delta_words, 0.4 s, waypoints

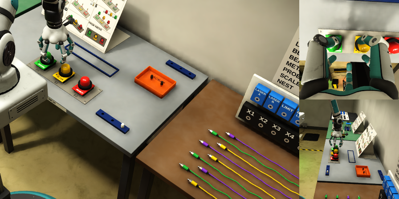R -244 1118 1282, 0 100 0, 4 0 -100, 79, tips 0 -48 147, 44 -14 147, 28 38 147, -28 39 147, -46 -14 147. Base. Camera 1214, 10 72 69, 99 -13 0

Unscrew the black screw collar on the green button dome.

R left 46 down 2 away 33 ccw 6 open 3t500499500i502500500m501502500r499501500l500499500 B500500500
